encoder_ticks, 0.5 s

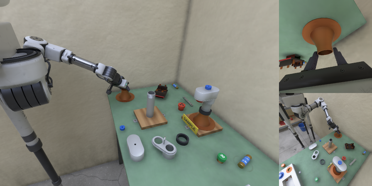R joints -98 100 109 127 -41 -60 91, 647 329 69, 51 43 -74, -64 76 0, 50. Torso joints 687. Base. Camera 398 -452 519, 36 78 -51, 91 -41 2
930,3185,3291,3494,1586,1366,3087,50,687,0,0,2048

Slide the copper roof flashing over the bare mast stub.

941,3247,3208,3536,1487,1322,3081,41,687,0,0,2048
